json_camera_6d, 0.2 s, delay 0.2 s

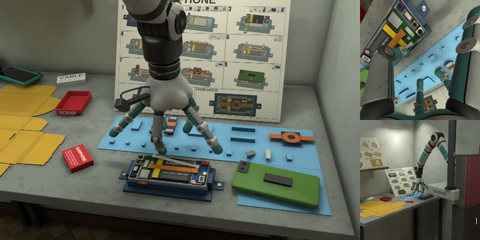R -23 34 715, 4 82 57, 29 -55 78, 74, tips 0 -45 146, 113 -37 129, 27 37 146, -26 37 146, -113 -36 129. Base. Camera 485, -4 -82 -57
{"arm": {"position": [-0.023, 0.034, 0.715], "rotation": [-0.955, -0.134, 0.264, 0.294, -0.551, 0.781], "gripper": 0.074, "thumb": [0.000, -0.045, 0.146], "index": [0.113, -0.037, 0.129], "middle": [0.027, 0.037, 0.146], "ring": [-0.026, 0.037, 0.146], "little": [-0.113, -0.036, 0.129]}, "base": [0.000, 0.000, 0.000]}

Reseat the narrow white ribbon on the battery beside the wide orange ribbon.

{"arm": {"position": [-0.026, 0.040, 0.719], "rotation": [-0.968, -0.111, 0.227, 0.249, -0.559, 0.791], "gripper": 0.076, "thumb": [0.000, -0.046, 0.146], "index": [0.113, -0.036, 0.129], "middle": [0.027, 0.037, 0.147], "ring": [-0.026, 0.037, 0.146], "little": [-0.113, -0.036, 0.129]}, "base": [0.000, 0.000, 0.000]}
